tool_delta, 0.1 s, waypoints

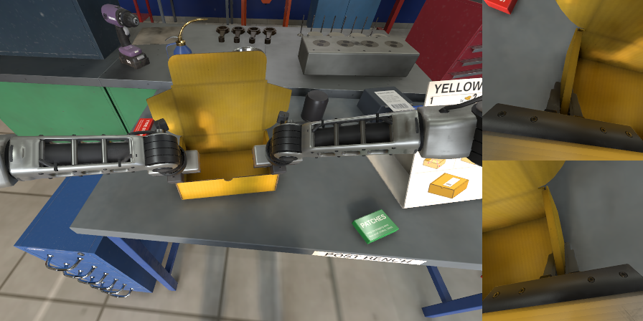R 79 474 406, -6 87 49, 99 0 11, 9. L -159 471 379, -6 86 50, 99 1 12, 10. Base. Head 0 49. Camera 498, 0 75 66, 100 0 0

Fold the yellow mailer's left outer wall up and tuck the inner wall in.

R490505519499502501498 L492500519500499500499 B500500500 E501500
